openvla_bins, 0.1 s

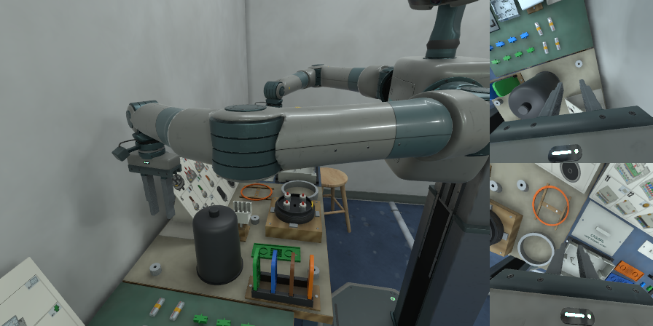R 130 -63 1170, 4 91 41, -12 -41 91, 30. L -224 131 704, 3 93 37, -93 -11 34, 42. Base. Camera 601, -4 -91 -41

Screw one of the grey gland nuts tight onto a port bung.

128 128 128 128 128 128 59 122 145 132 130 115 122 83 128 128 128
